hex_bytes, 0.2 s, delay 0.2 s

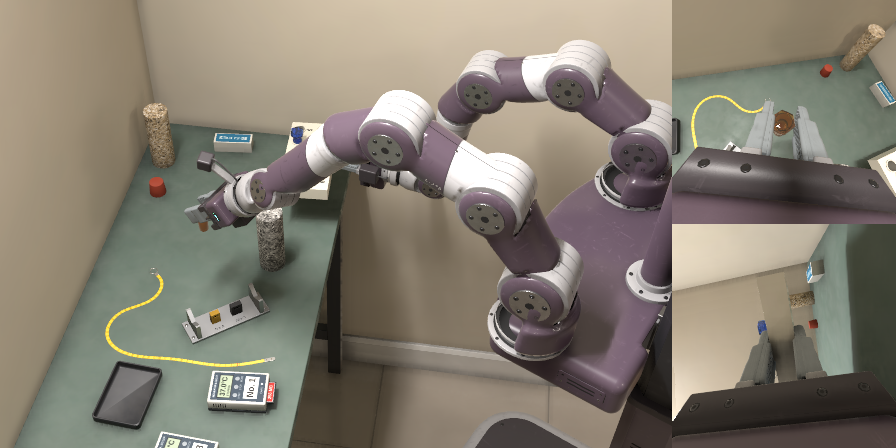R -16 1309 1464, -93 1 37, 1 100 -1, 25. L -241 1197 1190, -64 64 43, 55 -1 84, 25. Base. Camera 1410, 0 72 69, 100 0 0

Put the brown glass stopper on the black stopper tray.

80881D7A97EC7B67F9DDF75C52C88888A7F9777D5C800800800
